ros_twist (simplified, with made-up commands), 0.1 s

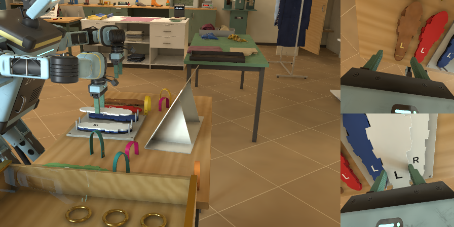R 408 -15 90, -1 0 -100, -1 -100 0, 59. L 401 348 161, 0 0 -100, 1 -100 0, 76. Base. Camera 902 -1458 636, -11 93 -35, 99 12 2

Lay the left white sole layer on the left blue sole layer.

right_twist: {linear: {x: 0.020, y: 0.210, z: 0.000}, angular: {x: 0.00, y: 0.00, z: 0.00}}
right_gripper: {position: 0.045}
left_twist: {linear: {x: 0.000, y: 0.000, z: 0.000}, angular: {x: 0.00, y: 0.00, z: 0.00}}
left_gripper: {position: 0.076}
cmd_vel: {linear: {x: 0.000, y: 0.000}, angular: {z: 0.00}}
